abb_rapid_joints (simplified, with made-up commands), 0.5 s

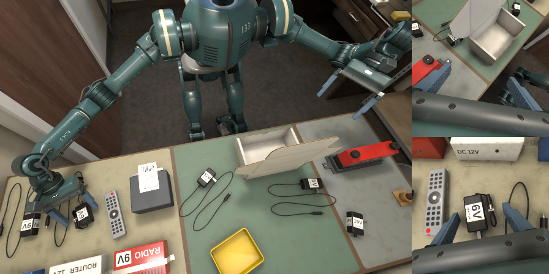R joints 53 58 -16 48 -106 78 -45, 566 -604 22, 58 19 -79, 31 -95 -1, 83. L joints 62 54 -19 105 -84 103 -17, 460 262 197, 32 -53 -79, -87 -49 -3, 110. Torso joints 253. Base. Camera 706 -229 679, -43 11 -90, 24 97 1
T_ROB_R: MoveAbsJ [52.6,58.5,-15.5,48.4,-105.5,78.3,-45.4], v10, fine, tool0;
T_ROB_R: g_MoveTo 83.0;
T_ROB_L: MoveAbsJ [61.6,53.8,-18.8,105.1,-84.0,102.8,-16.9], v10, fine, tool0;
T_ROB_L: g_MoveTo 110.0;
Set_torso [253.5];
Set_base [0.0,0.0,0.0];

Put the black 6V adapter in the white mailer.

T_ROB_R: MoveAbsJ [52.3,58.6,-15.5,48.9,-105.6,78.1,-44.6], v10, fine, tool0;
T_ROB_R: g_MoveTo 44.0;
